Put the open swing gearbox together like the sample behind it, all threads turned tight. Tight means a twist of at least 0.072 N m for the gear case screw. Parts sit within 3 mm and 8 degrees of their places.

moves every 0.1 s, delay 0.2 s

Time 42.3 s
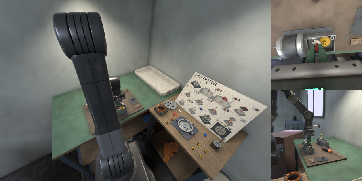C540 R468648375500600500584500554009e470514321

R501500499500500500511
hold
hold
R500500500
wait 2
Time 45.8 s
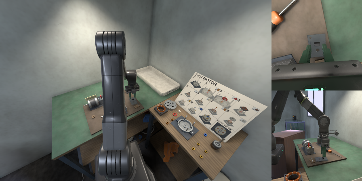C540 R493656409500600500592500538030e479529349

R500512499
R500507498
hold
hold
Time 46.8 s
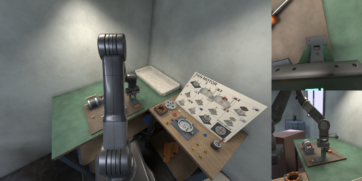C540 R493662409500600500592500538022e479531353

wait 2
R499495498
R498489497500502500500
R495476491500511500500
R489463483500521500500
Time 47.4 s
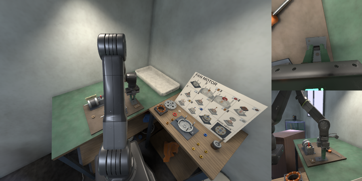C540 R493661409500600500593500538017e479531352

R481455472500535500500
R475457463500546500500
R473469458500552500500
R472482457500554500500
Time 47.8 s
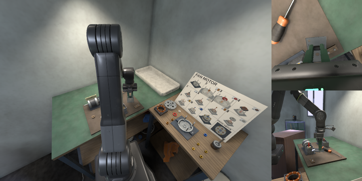C540 R487646401500600500600500500017e478522339

R474493460499551501500
R477500465499545501500
R484505476500532501500
R491508487500518500500
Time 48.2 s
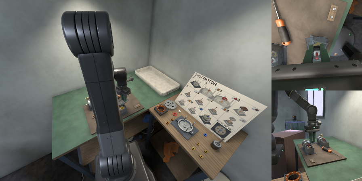C540 R477639384500600500573500432017e475514321

R497506495
R500503498500502500500
R500500500
R500499500
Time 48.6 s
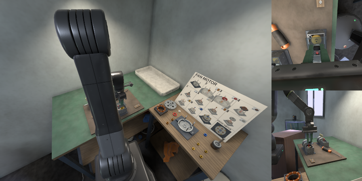C540 R473642378500600500555500417017e473513318

hold
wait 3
R501500500
hold
hold
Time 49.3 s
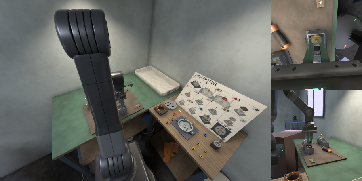C540 R473642379500600500555500416017e473513318

hold
R500501499
R500503499
R500505500
R500505500
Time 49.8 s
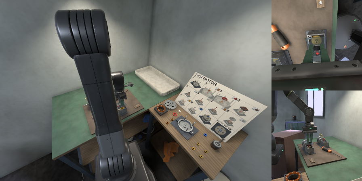C540 R473642379500600500555500416017e473513319

R500505499
R500505499
R500506499
R500506499
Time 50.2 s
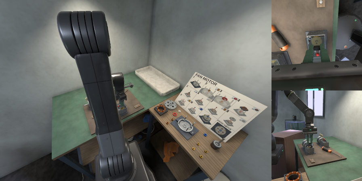C540 R473645379500600500555500416017e473514321

R500505499
R500505499
R500505499
R500506499
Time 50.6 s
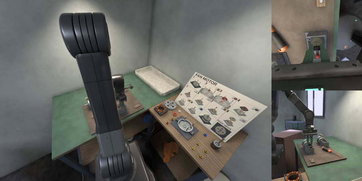C540 R473647379500600500555500416017e472515323

R500504499
hold
hold
R500500500500500500510
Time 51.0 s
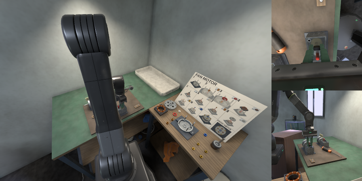C540 R473649379500600500555500416017e472515325

hold
hold
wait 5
R500494499
R501488499
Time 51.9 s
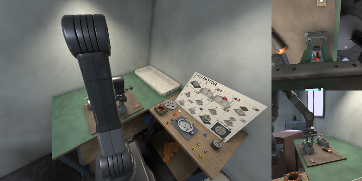C540 R473649379500600500555500416027e471516325

R505485501
R513488504500500500491
R529499511
R544511517
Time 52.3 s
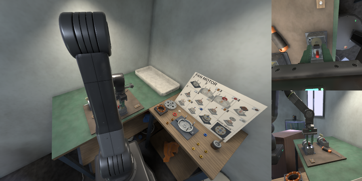C540 R475645380500600500555500416027e473514322

R552526519
R550533518
R536528512
R520517506
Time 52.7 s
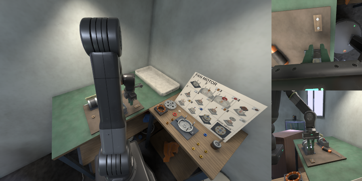C540 R493652387500600500555500416018e479518331

R507507502
hold
hold
R500499499
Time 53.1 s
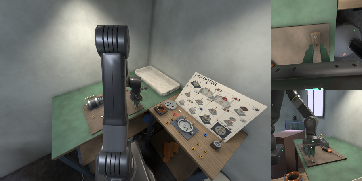C540 R500658390500600500555500416018e483523341

R500500499
R500503500
R500506500
R500508500
R500508499
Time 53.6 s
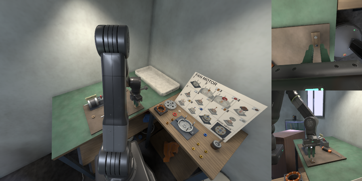C540 R501659390500600500555500416018e483523341

hold
R500501499
hold
R500499499500500500489
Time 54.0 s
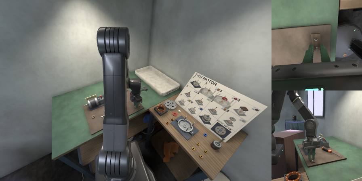C540 R501662390500600500555500416018e483525344

R499499499
hold
hold
hold
hold
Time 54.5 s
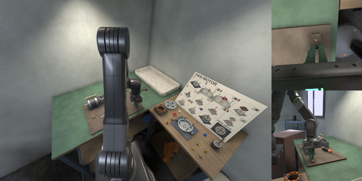C540 R501662390500600500555500416008e483525344

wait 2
R500497499
R499492499
R496480497
R489468493
R476461485
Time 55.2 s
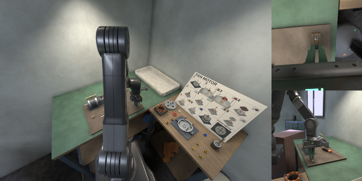C540 R500660390500600500555500416008e483524343

R464460477
R455468472
R452479471
R452491471
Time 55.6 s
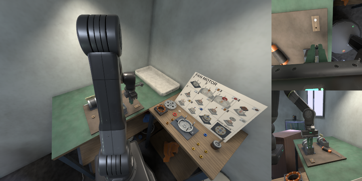C540 R489644383500600500555500416008e479516327

R455499473
R466507479
R478513486
R489515493
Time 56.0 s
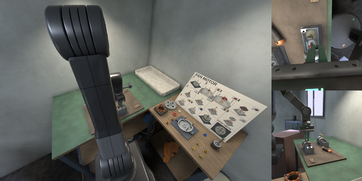C540 R470641371501600500555500416008e474511313

R496512498
hold
R500502499
hold
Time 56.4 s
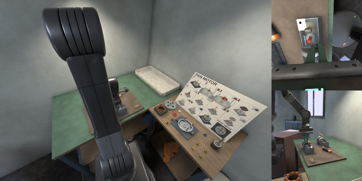C540 R466646369500600500555500416008e471512314

hold
hold
R501502499
R500503499
R500504499
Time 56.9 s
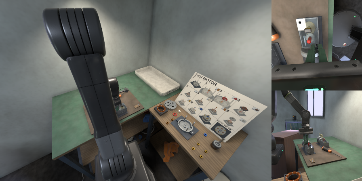C540 R466646369500600500555500416008e470512315

R500504500
R500505500
R500504500
R500502499
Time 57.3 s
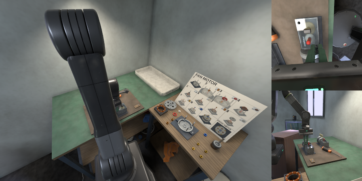C540 R466648368500600500555500416008e470513317

hold
hold
R500500499500501500508
hold
hold
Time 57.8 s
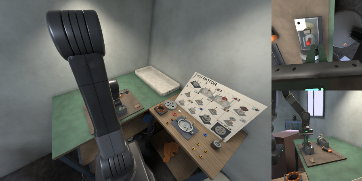C540 R466649368500600500555500416008e469513318

hold
hold
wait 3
R500495500
R501490500
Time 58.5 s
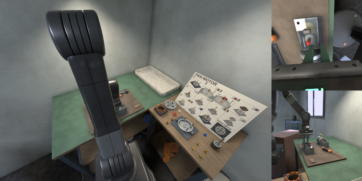C540 R466649368500600500554500416016e469513318

R503483501
R508478503
R519483510
R531492518
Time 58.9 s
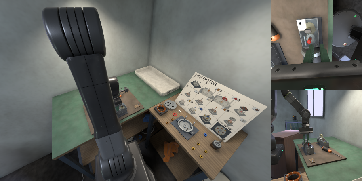C540 R467644369500600500554500416016e471512314

R542500525
R548505529
R550516530
R550527529
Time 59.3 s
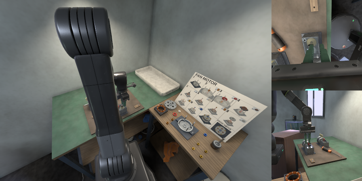C540 R481641378500600500554500416016e476512316

R546534527
R540534523
R526525515
R514514507
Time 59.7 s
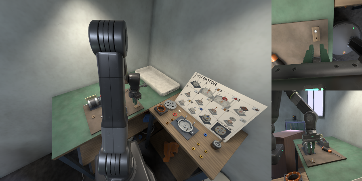C540 R500653390500600499554500416016e482519334

R505505502
hold
hold
hold
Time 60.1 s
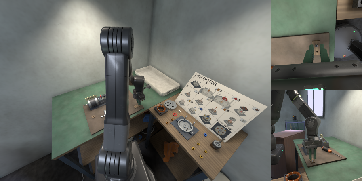C540 R506658393500600500554500416016e486524343

R499499499
hold
R498499499
hold
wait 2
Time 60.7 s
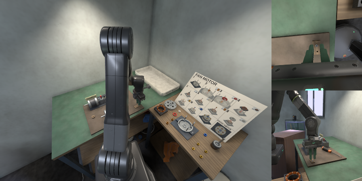C540 R506658393500600500554500416016e486524343

R500502499
R500506499
R500508499
R500508499
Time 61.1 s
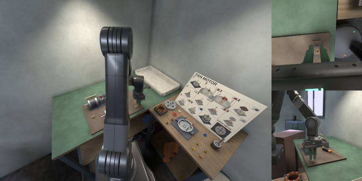C540 R506659393500600500554500416016e486525344

R500505499
hold
hold
R500499499501499500491
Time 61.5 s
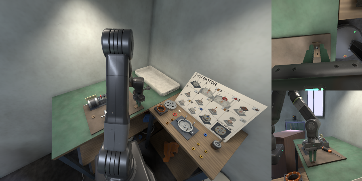C540 R506662393500600500554500416016e486526346

hold
R500499499500500500500
hold
hold
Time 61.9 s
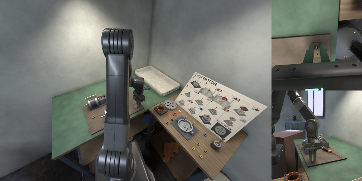C540 R506662393500600500555500416016e486526346

hold
R499500499500500500497
hold
hold
R499495499
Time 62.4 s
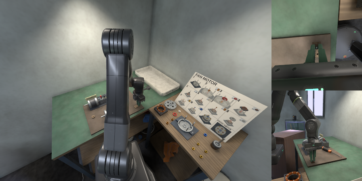C540 R506662393500600500555500416008e486526346

R498488498
R491474497
R480464494
R463463490
R448470486
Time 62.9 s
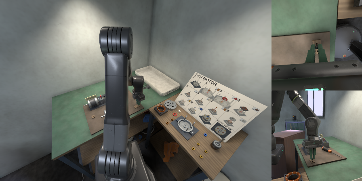C540 R504657393500600500555500416008e485523341

R443482485
R447494487
R462503491
R479507495
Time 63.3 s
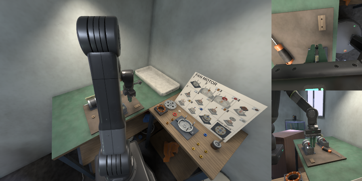C540 R486644388501600500555500416008e477516328

R492506497
hold
hold
hold
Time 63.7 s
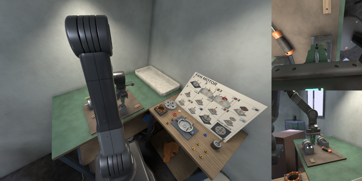C540 R475646385501600500555500416008e472516326

hold
hold
R501500500
hold
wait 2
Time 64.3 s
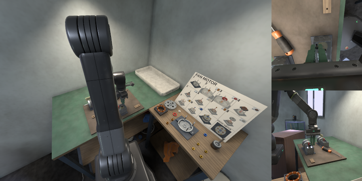C540 R475646385500600500555500416008e472516327

R500501499
R500503499
R500504499
R500504500
R500504500
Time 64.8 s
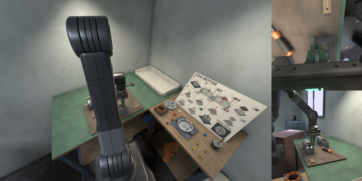C540 R475647385500600500555500416008e472516327

R500504499
R501503499
hold
R500499499
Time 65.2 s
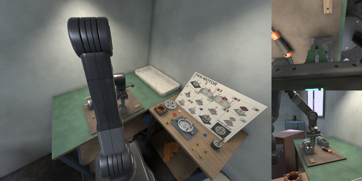C540 R475649386500600500555500416008e472517329

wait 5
R500499499500500500508
hold
hold
hold
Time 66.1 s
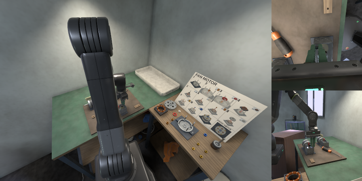C540 R475649386500600500555500416008e472517329

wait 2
R500494499500499500500
R500489500500496500530
R497488502500486500500
R494491505500474500500
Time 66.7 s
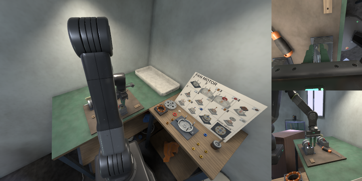C540 R475648385500600500555500416016e472517328

R491495508500460500500
R489498511500451500500
R488499512500446500500
R488499511500445501500
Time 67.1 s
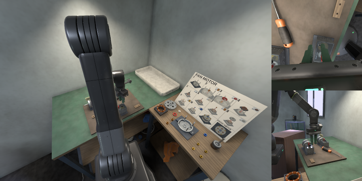C540 R473645388500600500581500441032e472516327

R489500511500445501500
R489500511500445500500
R488499511501445500500
R488499511501445500500
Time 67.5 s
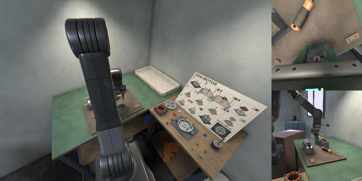C540 R468644393500600500599501517046e469518330

R489500511500445500500
R488500512500445500500
R488499511500445500500
R489499511500445500500
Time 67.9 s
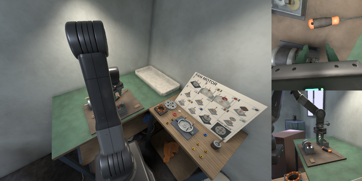C540 R463644398500600500556500583046e467520333

R489501511500445500500
R488504511500446500500
R489514510500449500500
R491522509500455501500
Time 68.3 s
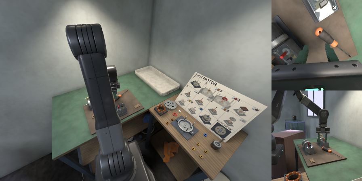C540 R457645403500600499479501598046e464522336

R494522506500469501500
R497514503501483500500
R499506500501493500500
hold
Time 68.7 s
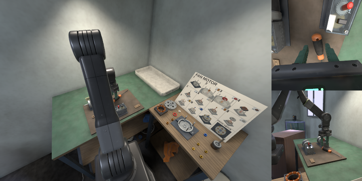C540 R453652407500600499425501566046e460527343

R500500499
hold
hold
R500504498
R500509498500499500500
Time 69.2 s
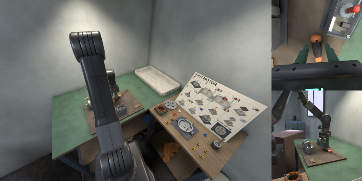C540 R453654407500600500421500561046e460528344

R500516498
R500519498
R500518498
R500512499
